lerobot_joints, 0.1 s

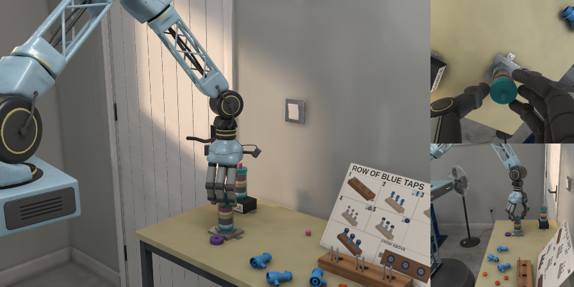R joints -25 46 -27 106 31 37 125, 693 44 849, -4 -2 -100, -83 -56 4, 49, tips 0 -34 175, 30 25 177, 0 38 179, -30 24 177. Torso joints 523. Camera -224 -1079 1387, 60 76 -25, 78 -62 -2
{"j1.pos": -24.7, "j2.pos": 46.3, "j3.pos": -26.8, "j4.pos": 106.2, "j5.pos": 31.0, "j6.pos": 37.1, "j7.pos": 124.9, "grip.pos": 32, "thumb_x.pos": 0.0, "thumb_y.pos": -34.1, "thumb_z.pos": 175.4, "index_x.pos": 30.3, "index_y.pos": 24.6, "index_z.pos": 176.7, "middle_x.pos": 0.0, "middle_y.pos": 38.0, "middle_z.pos": 178.9, "ring_x.pos": -30.3, "ring_y.pos": 24.1, "ring_z.pos": 176.6, "t1.pos": 522.8}

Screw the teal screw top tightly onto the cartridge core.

{"j1.pos": -24.6, "j2.pos": 45.8, "j3.pos": -26.4, "j4.pos": 106.9, "j5.pos": 31.4, "j6.pos": 36.2, "j7.pos": 124.4, "grip.pos": 45, "thumb_x.pos": 0.0, "thumb_y.pos": -47.1, "thumb_z.pos": 175.4, "index_x.pos": 30.3, "index_y.pos": 41.6, "index_z.pos": 177.7, "middle_x.pos": 0.0, "middle_y.pos": 47.0, "middle_z.pos": 177.9, "ring_x.pos": -30.3, "ring_y.pos": 41.1, "ring_z.pos": 177.6, "t1.pos": 522.8}
